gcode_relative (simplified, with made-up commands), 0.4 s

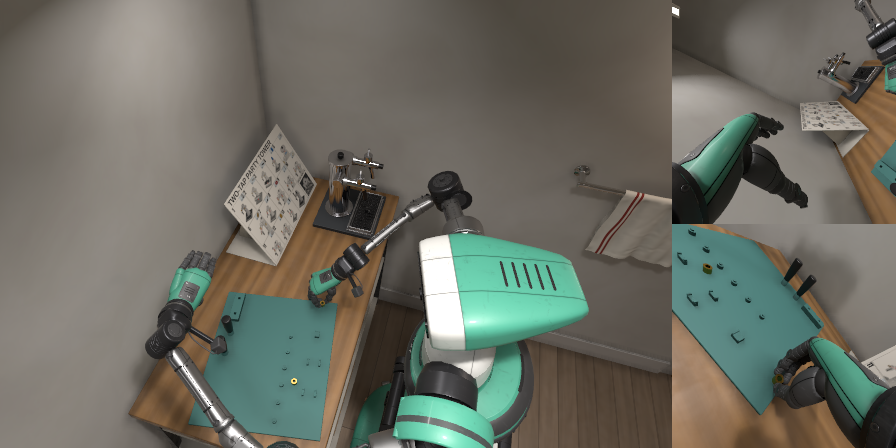R 417 -205 817, 0 0 -100, 87 49 0, 6, tips 15 34 124, 24 58 126, 6 52 124, -10 40 61, -21 39 55. L 642 29 1161, 42 -50 -76, 14 86 -49, 96, tips 15 12 123, 21 -106 124, 4 -106 125, -13 -107 122, -28 -104 102. Base. Camera 169 502 2084, 18 -62 -76, -95 -30 2

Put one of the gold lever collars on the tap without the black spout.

T1 G91 G1 X-0.1 Y0.0 Z5.6 A0.0 B0.0 C0.0 S0.0
T1 M100 (thumb) 0.2 -1.0 1.1
T1 M100 (index) -0.1 1.1 1.0
T1 M100 (middle) 0.0 0.8 0.9
T1 M100 (ring) 0.1 -0.1 -1.0
T1 M100 (little) -0.8 1.1 -1.6
